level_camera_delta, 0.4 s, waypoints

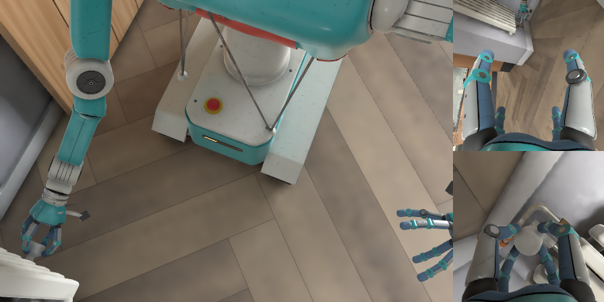R -484 1145 147, -39 39 -84, -25 -92 -31, 42, tips 0 -27 123, 28 0 123, 0 29 123, -27 0 123. L 369 929 126, -90 39 -18, -2 39 92, 126, tips 0 73 123, 73 0 123, 0 -73 123, -73 0 123. Camera 1295, -1 94 33, 100 1 0

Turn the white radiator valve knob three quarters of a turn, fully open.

R500500500499499500485t500510497i488500496m500487496r512500496 L500501500499500500500
